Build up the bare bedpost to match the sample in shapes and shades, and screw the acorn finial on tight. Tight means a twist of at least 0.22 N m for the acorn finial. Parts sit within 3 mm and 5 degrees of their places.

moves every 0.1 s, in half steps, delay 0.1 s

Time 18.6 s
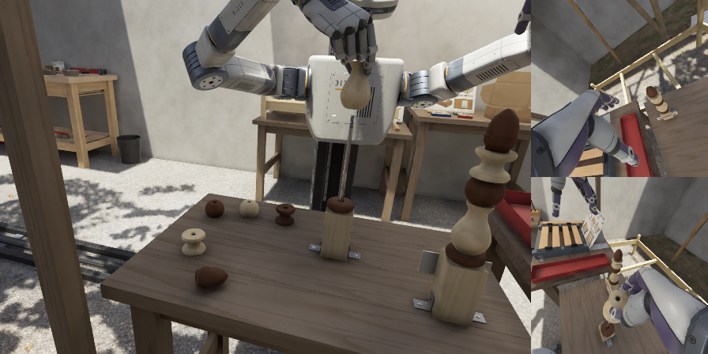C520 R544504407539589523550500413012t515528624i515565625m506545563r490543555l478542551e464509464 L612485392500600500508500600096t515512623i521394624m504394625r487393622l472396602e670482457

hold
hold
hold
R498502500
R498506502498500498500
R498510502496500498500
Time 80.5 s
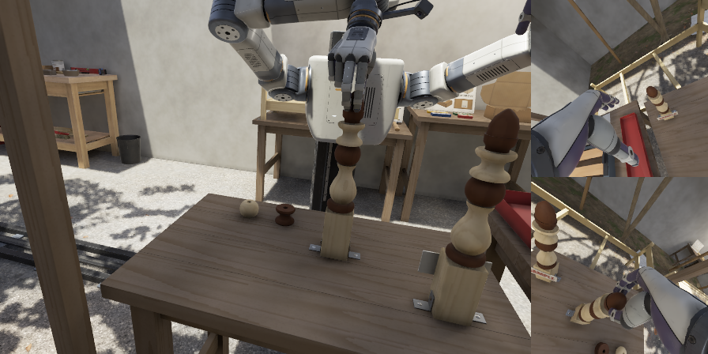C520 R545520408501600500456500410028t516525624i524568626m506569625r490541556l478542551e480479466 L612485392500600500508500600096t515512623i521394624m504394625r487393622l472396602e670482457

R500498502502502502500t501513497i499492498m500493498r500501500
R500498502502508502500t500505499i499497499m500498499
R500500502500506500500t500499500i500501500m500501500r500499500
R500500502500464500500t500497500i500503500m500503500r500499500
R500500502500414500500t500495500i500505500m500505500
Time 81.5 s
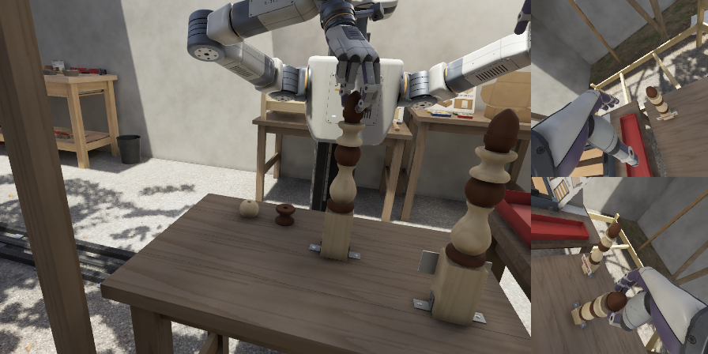C520 R545520409500600501543501410042t515519624i524576626m506576626r490540562l478540555e465491469 L612485392500600500508500600096t515512623i521394624m504394625r487393622l472396602e670482457

R500500498498376498500t500503500i500496500m500496500r500500503l500499504
R500500498500374498500t500505499i500497499m500497499l500499503
R500500498500370498500t500502500i500496500m500497500
R502500500500370498500t500504500i500494500m500495500
R502502500500372498500i500495500
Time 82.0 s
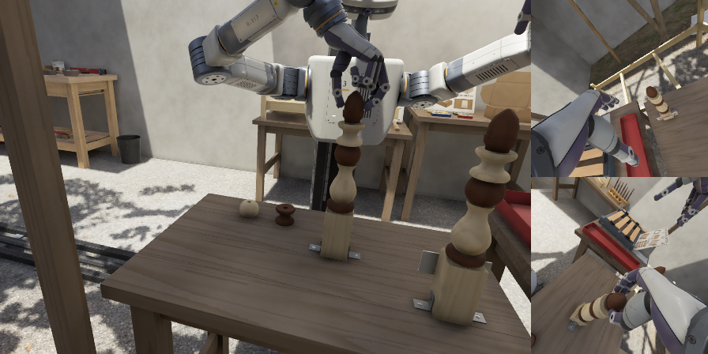C520 R545520408500600500599500489035t515522624i524571625m506572625r491540566l478539559e468505462 L612485392500600500508500600096t515512623i521394624m504394625r487393622l472396602e670482457

R502500500500400500500t500504500i500494500m500495500
R500500500500442500500i500498499m500498499
R500500500500512502500t499511497i499495498m500496498r500500498l501501499e490494506
R498500500500574502500t500519495i499492498m500493497r500500497l501501497
R498500500500616502500t499516496i499494499m500495498
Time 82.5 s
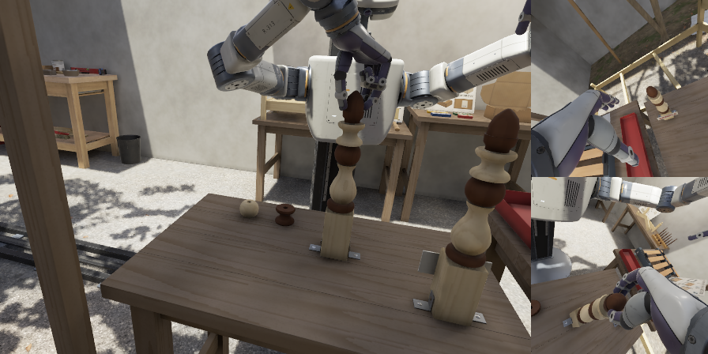C520 R545520408501600500594499533030t516523624i524567625m506568625r491540565l479539559e481508453 L612485392500600500508500600096t515512623i521394624m504394625r487393622l472396602e670482457

R500500502500628500500t501515497r500500497l501500498e413484561
R500500500500630500500t502516496i499492498m499492498r500500497l500500498
R500500500500628500500t503518495i499491497m499491497l500500498
R500500500500626500500r499500497l500500498e474444540
R500500500500624500500t503518495l500501498
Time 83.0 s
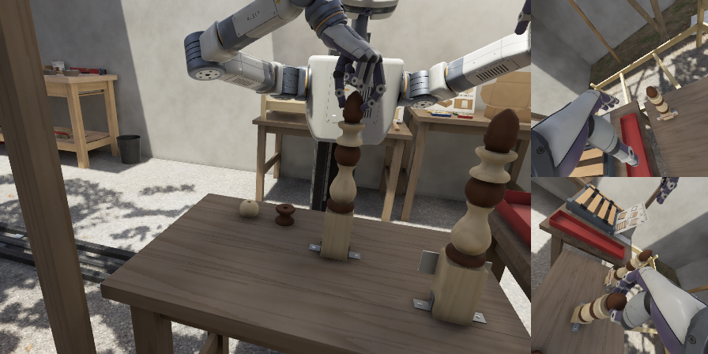C520 R545520408500600501578500438028t514525624i524567625m506569625r491540561l479540555e464503465 L612485392500600500508500600096t515512623i521394624m504394625r487393622l472396602e670482457

R498498500500626500500r500501497l500501498
R498498500500630502500l500501498
R498500500500630502500e570426481
R498498502500632502500t502517496
R498498502500608502500t501508498i499495499m500496499
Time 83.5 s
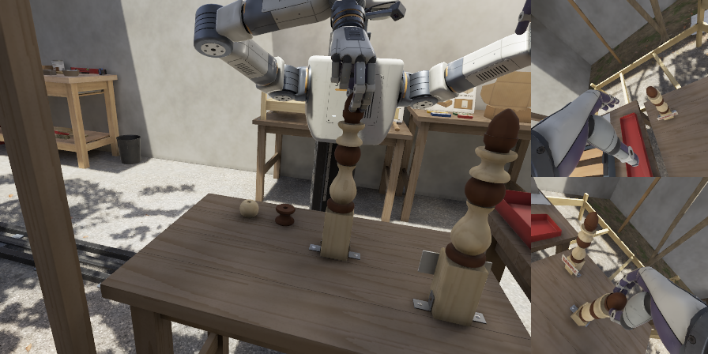C520 R545520408502600501490501401028t515525624i524568625m506569625r491541557l478541552e470489467 L612485392500600500508500600096t515512623i521394624m504394625r487393622l472396602e670482457

R498498502500568504500t499500500i500501500m500501500l500500501
R498500502500504502500t500497500i500502500m500502500
R498500502500438502500t500496500i500504500m500504500e454520519
R498500502500392500500t500496500i500504500
R498500502500374500500
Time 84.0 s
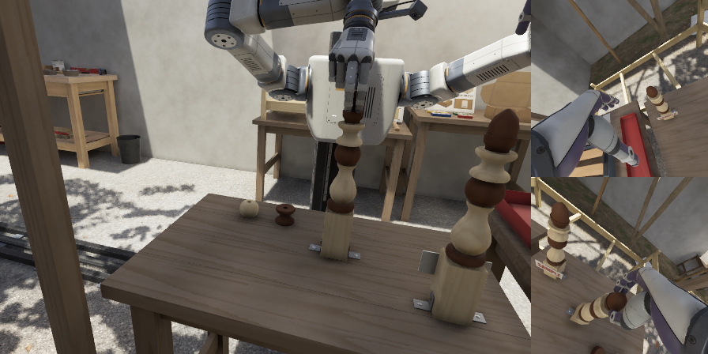C520 R545520408501600500475501403035t515522624i524572625m506573625r491541557l478541553e477484465 L612485392500600500508500600096t515512623i521394624m504394625r487393622l472396602e670482457

R498500500500372500500t500498500r500500501
R500500498500372498500r500500503l500500502e450566511
R500498498498374498500i499501500r500499504l501497503
R500498498498374498500m500501500l501498504
R500500498498374498500t500503500i499499500m500499500r499500506l501499505
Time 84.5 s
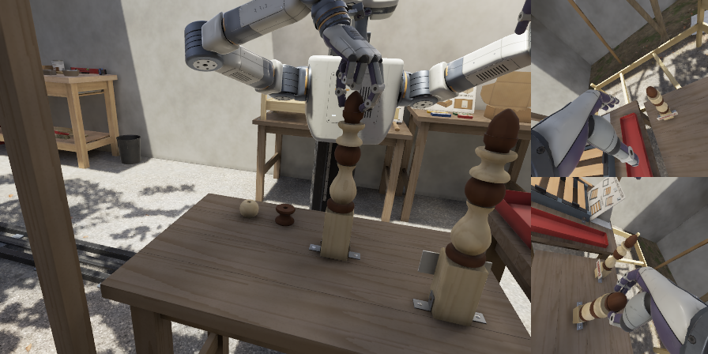C520 R545520409500600501569501428040t515519624i524574625m506574625r491540561l479539555e463497468 L612485392500600500508500600096t515512623i521394624m504394625r487393622l472396602e670482457

R500502498500372498500t501509499i500496500m500496499r499500503l500500503
R502502498500370498500t500504500m500495500r500500504l500500503e567528443
R502500500500368498500t500503500i500496500m500496500l500500501
R502500500500386498500t499497500i500496500m500501500
R502500502500424500500i500496500m500502500
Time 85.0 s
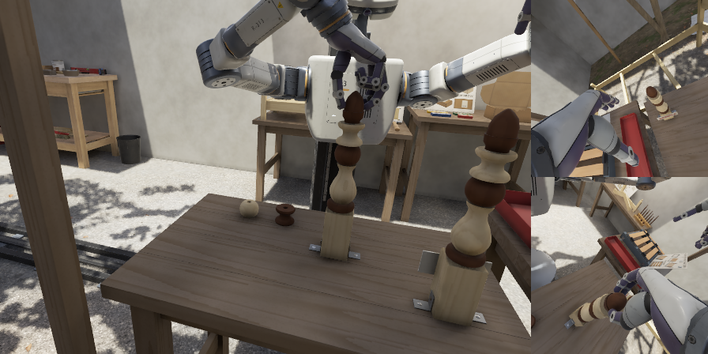C520 R545520408501600500598499521032t516523624i524570625m506570625r490540566l479539560e474507458 L612485392500600500508500600096t515512623i521394624m504394625r487393622l472396602e670482457

R502500500500484502500t499499500i500495500
R500500500502552502500t501508499i500499499m500496499r500500499l500500499e458494522
R498500500502602502500t501514498i499498499m500493499r500500497l501500497
R496500502500624500500t502513498m500494499
R500500502500628500500t503511498i499495499r500500497e423472563
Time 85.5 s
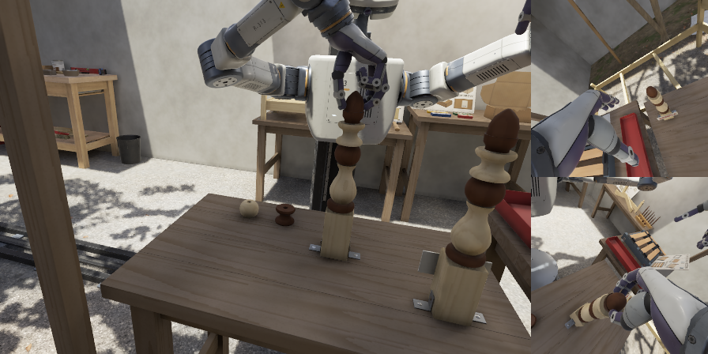C520 R545520408500600501600500503030t514524624i524569625m506569625r490540564l479539558e475506457 L612485392500600500508500600096t515512623i521394624m504394625r487393622l472396602e670482457

R502500502500628500500t504512497i499493498m500495498r500500497l501500497
R502500502500626500500t504515497i499491498m500493498
R500500502500626500500t504517496i499490498m500492498r500500497
R500500502500626500500r500500497l500500498
R502500502500628500500m500492497l500500498e538428500
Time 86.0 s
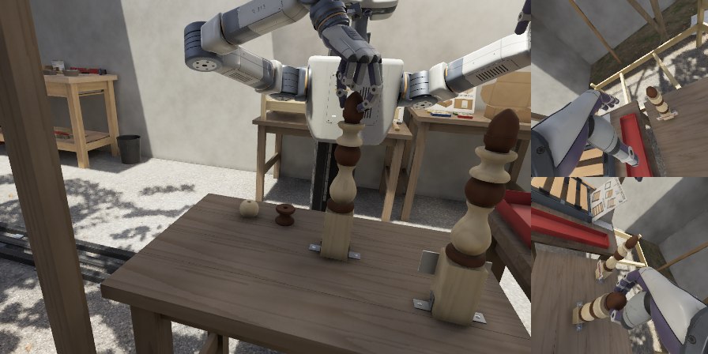C520 R545520408500600501563501423029t514525624i524569625m506569625r491540561l480539555e463498468 L612485392500600500508500600096t515512623i521394624m504394625r487393622l472396602e670482457

R502500502500630502500i498489497r499501497l500501498
R502500502500632502500
R502500502500620504500t502511497i499493498m500495498r500500499e590440473
R500498502498584504500t500503500i500498500m500499500r500499501l500499501
R500500502498532502500t500498500i500502500m500502500
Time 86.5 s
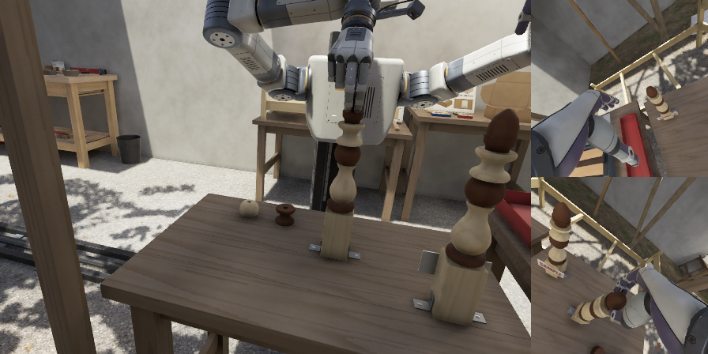C520 R545520408501600501461501408029t515525624i524569625m506569624r490540557l479540552e476483466 L612485392500600500508500600096t515512623i521394624m504394625r487393622l472396602e670482457

R500500500500462500500t500496500i500504500m500503500r500500501
R500500500502408500500t500496500i500504500m500504500
R498500500500378500500e414556529
R498500500498372500500t500498500
R500500500498372498500i500501500r500500502l500500502
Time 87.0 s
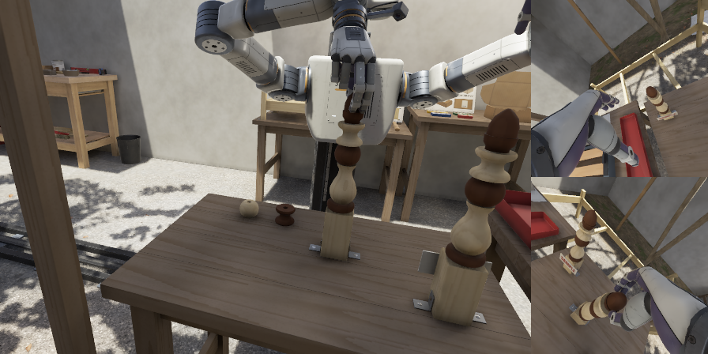C520 R545520408500600501508501400039t514521624i524574625m506574625r491540559l479539553e471487467 L612485392500600500508500600096t515512623i521394624m504394625r487393622l472396602e670482457

R500500500498374498500t501499500
R498500498498376498500t501499500r500501504l500500504
R498500498500376498500t501500500i500499500r499501506l500500505e510554472
R500500498500374498500t501506500i499497500m500498500r499501504
R502500500500370498500t500505500i500495500m500496500r500500503
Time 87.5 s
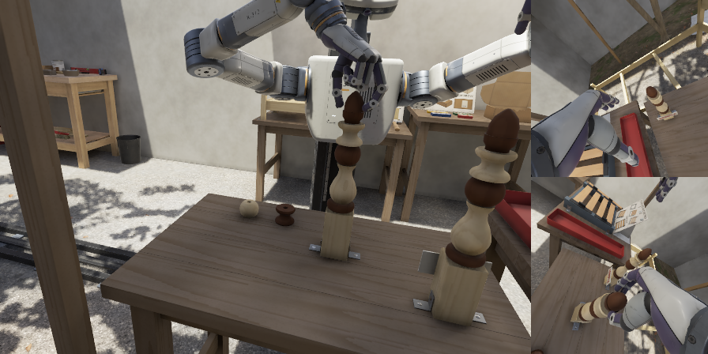C520 R545520408500600501588501453040t515520624i524574625m506574625r490540564l478539558e464501466 L612485392500600500508500600096t515512623i521394624m504394625r487393622l472396602e670482457

R502502500500368498500t500504500i500495500r500500501e579524439
R502500500500374498500t499500500i500495500m500496500
R502500500500408498500t499499500i500495500m500496500
R502500500500448500500t500503500i500498500m500499500
R500500500500480502500t501512498i499496499m500497499r500500498l501500498
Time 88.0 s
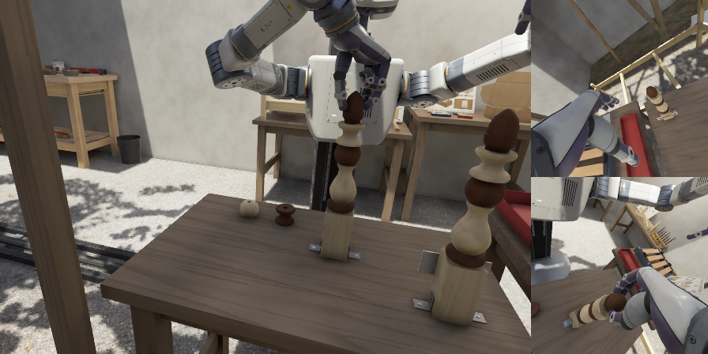C520 R545520408502600501593498537032t515522625i524568626m506569625r490540566l478539560e480507454 L612485392500600500508500600096t515512623i521394624m504394625r487393622l472396602e670482457

Rt501520495i499494498m500494498r500500497
Rt500515496i499495498m500495498l501501497
Rr500500497
Ri499494498r500500497l501500497
R500500500500526500500t500515496i499493498l500500498
R500500500500570502500t500517496m500494498r500500497l500500498e438494535
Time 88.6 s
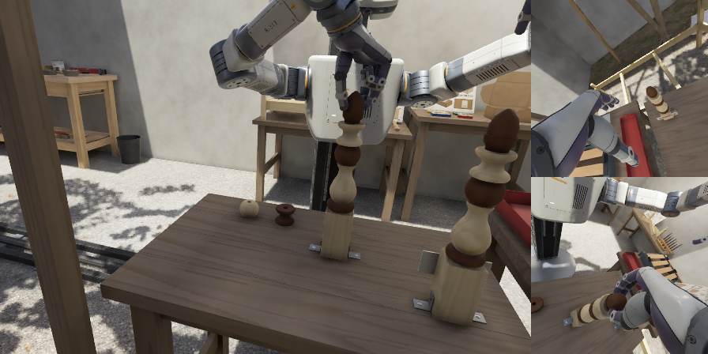C520 R545520408501600501589499545029t516524624i523567625m506568624r490540562l479540556e483506453 L612485392500600500508500600096t515512623i521394624m504394625r487393622l472396602e670482457

R500500500500610502500t501520495i499492498m499493498l500500498
R500498500500626500500t500513497i499495499m499496499r500501497l500501498
R500500500500628498500t501515497i499494499m499494499l500501498
R500500500500628500500t502516496i499492498m500493498r500501498e445456557
R500500500500626500500t502518495i499491498m500492497r500501498l500501499
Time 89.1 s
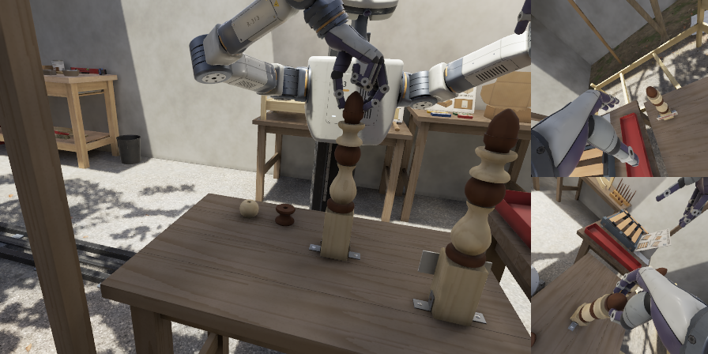C520 R545520408500600501596500471029t515525624i523568625m506569625r490541558l478540553e467504463 L612485392500600500508500600096t515512623i521394624m504394625r487393622l472396602e670482457

R500500500500624500500m500491497l500501499
R498500500500626500500r500501499
R498500500500630502500r499502499e542426500
R498500500500630502500
R498500500500632502500
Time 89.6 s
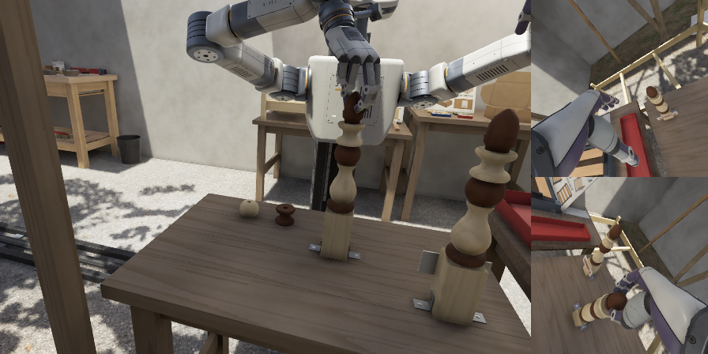C520 R545520408501600501526501404028t515525624i524568625m506570625r490542556l478542551e466490469 L612485392500600500508500600096t515512623i521394624m504394625r487393622l472396602e670482457

R498498500502618502500t501510498i499494499m500495499e590442473
R498500502502582504500t500502500i500499500m500499500r500499500
R498500502502524502500t500498500i500502500m500502500
R498500502500456502500t500497500i500504500m500504500
R496500502500402500500t500495500i500504500m500504500
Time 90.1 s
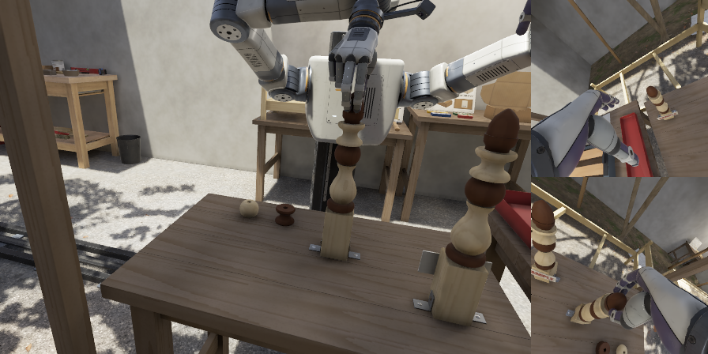C520 R545520408501600500453501412031t515524624i524569626m506571625r490542556l478542551e480479465 L613485392500600500508500600096t515512623i521394624m504394625r487393622l472396602e670482457

R496500502500376500500i500503500m500503500e412560527
R498500500500370498500t500498500m500500499
R502500500498372498500t500499500i500502500m500499500r500499502l500500502
R502500498498374498500t500499500m500500501r500499506l500499503
R500498498498374498500m500501501r500499505l501497504e490578478
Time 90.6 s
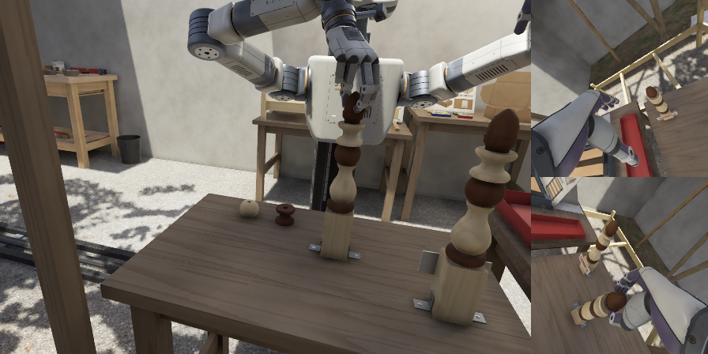C520 R545520409500600501539501408039t515520624i524574626m506574625r490542556l478542551e464492469 L612485392500600500508500600096t515512623i521394624m504394625r487393622l472396602e670482457

R498498498500374498500t500501500i500499500m500499500r500499508l501498507
R500500498500372498500t500506499i499496499m500497499r500499505l501499505
R502500498500370498500t500505500i500494500m500494500r500500504
R502500500500368498500t500504500i500495500l500500501
R502500500500378498500t500503500i500496500m500495500e593506441
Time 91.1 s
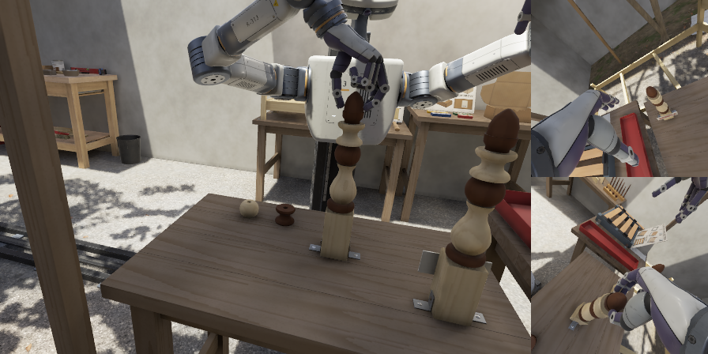C520 R545520408499600500597501474035t515522624i524572625m506573625r490540565l479539559e469506461 L612485392500600500508500600096t515512623i521394624m504394625r487393622l472396602e670482457

R502500500500414498500t500499500i500499500m500499500
R502500500500462500500t500508498i499496499m500497498r500500499l501500499
R500500502500532502500t500517496i499493498m500494497r500500497l501500497
R498500502500588502500t501521495i499491498m500491497e426494543
R498500502500624500500m500492498r500500497l501500497
